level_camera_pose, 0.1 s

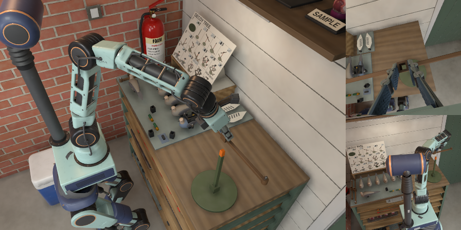R 182 726 620, 43 87 24, 49 0 -87, 25. Base. Camera 1092, 0 72 70, 100 0 0
R545682405543587524549500413025 B500500500

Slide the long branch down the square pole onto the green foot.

R544683400543587524549500413000
